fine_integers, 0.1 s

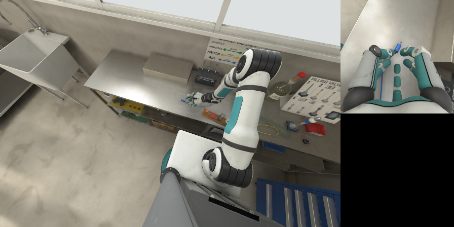R 521 223 61, 10 70 -71, 91 -34 -22, 31, tips 0 -24 147, 23 -8 146, 14 19 147, -14 19 146, -23 -8 146. Base. Camera -1 207 908, 38 13 -92, 33 -94 0
52098,22294,6108,-20815,-13101,-6579,3141,0,-2406,14658,2302,-762,14636,1421,1945,14656,-1361,1850,14644,-2281,-755,14645,0,0,0

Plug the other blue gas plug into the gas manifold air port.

52141,22456,5984,-20837,-13071,-6588,3123,0,-2378,14660,2251,-768,14640,1390,1896,14658,-1396,1827,14616,-2237,-710,14608,7,3,2
